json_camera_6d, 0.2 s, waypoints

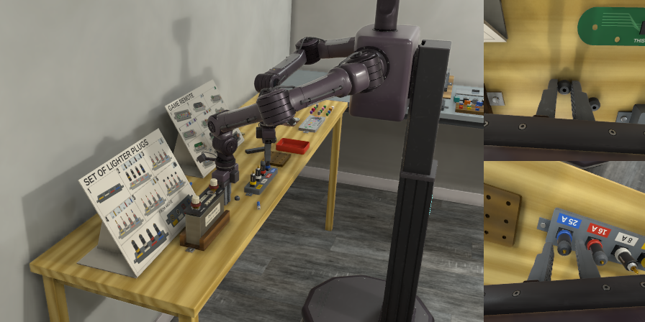R 98 -19 2026, -1 92 40, 2 40 -92, 28. L -56 134 1826, 0 92 39, 43 -35 83, 17. Base. Camera 1661, 1 -92 -40
{"right": {"position": [0.098, -0.019, 2.026], "rotation": [1.000, -0.003, 0.021, 0.021, 0.396, -0.918], "gripper": 0.028}, "left": {"position": [-0.056, 0.134, 1.826], "rotation": [-0.901, -0.173, 0.399, 0.435, -0.354, 0.828], "gripper": 0.017}, "base": [0.000, 0.000, 0.000]}

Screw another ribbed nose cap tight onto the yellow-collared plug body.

{"right": {"position": [0.097, -0.027, 2.023], "rotation": [1.000, -0.002, 0.021, 0.020, 0.398, -0.917], "gripper": 0.028}, "left": {"position": [-0.056, 0.124, 1.822], "rotation": [-0.897, -0.182, 0.403, 0.442, -0.357, 0.823], "gripper": 0.012}, "base": [0.000, 0.000, 0.000]}
